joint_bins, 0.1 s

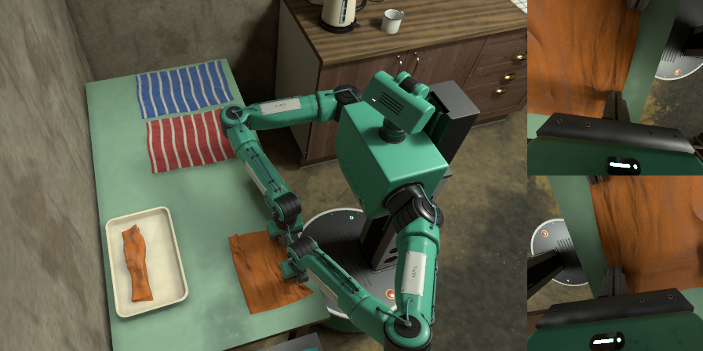R joints 88 9 -94 111 86 -85 14, 411 80 813, 0 2 -100, 100 -3 0, 2. L joints 115 53 -125 133 92 -67 -16, 416 220 814, -1 -5 -100, -100 2 1, 2. Torso joints 499. Base. Camera 721 729 2139, -20 -56 -80, -95 31 2

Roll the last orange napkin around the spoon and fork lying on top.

128 128 128 128 128 128 128 0 128 128 128 128 128 128 128 4 128 128 128 128
